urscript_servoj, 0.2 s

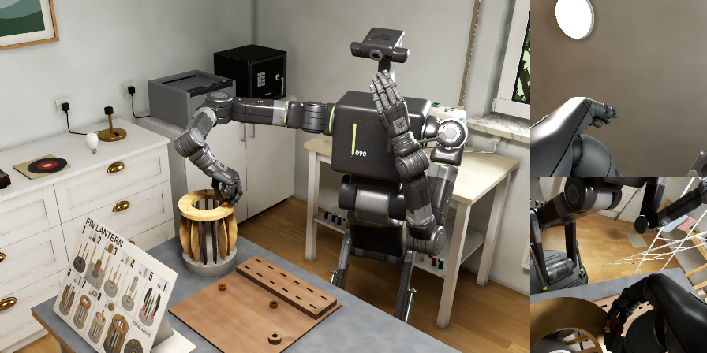R joints 108 73 -108 89 132 -92 -96, 367 -384 1088, 0 0 -100, -35 94 0, 16, tips 15 29 124, 24 59 125, 6 61 126, -10 43 56, -22 42 51. L joints 29 -2 -17 136 -61 25 -167, 221 38 1453, -58 -62 53, -65 -4 -76, 96, tips 15 12 123, 21 -106 124, 4 -106 125, -13 -107 122, -28 -104 102. Torso joints 380. Base. Camera 1668 295 1885, -83 -35 -44, -39 92 0
servoj([1.8822, 1.2786, -1.8910, 1.5519, 2.2974, -1.6125, -1.6674]) # right
rq_move(213) # right
set_thumb([0.015, 0.029, 0.124]) # right
set_index([0.024, 0.059, 0.125]) # right
set_middle([0.006, 0.061, 0.126]) # right
set_ring([-0.010, 0.043, 0.056]) # right
set_little([-0.022, 0.042, 0.051]) # right
servoj([0.4994, -0.0350, -0.3041, 2.3707, -1.0599, 0.4356, -2.9147]) # left
rq_move(0) # left
set_thumb([0.015, 0.012, 0.123]) # left
set_index([0.021, -0.106, 0.124]) # left
set_middle([0.004, -0.106, 0.125]) # left
set_ring([-0.013, -0.107, 0.122]) # left
set_little([-0.028, -0.104, 0.102]) # left
set_torso([0.380])
set_base([0.000, 0.000, 0.0000])

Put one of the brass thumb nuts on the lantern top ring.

servoj([1.8788, 1.2795, -1.8911, 1.5466, 2.2973, -1.6130, -1.6746]) # right
rq_move(253) # right
set_thumb([0.016, 0.044, 0.120]) # right
set_index([0.023, 0.055, 0.123]) # right
set_middle([0.006, 0.053, 0.122]) # right
set_ring([-0.010, 0.043, 0.055]) # right
servoj([0.5001, -0.0353, -0.3063, 2.3699, -1.0615, 0.4344, -2.9149]) # left
set_base([0.000, 0.000, 0.0002])
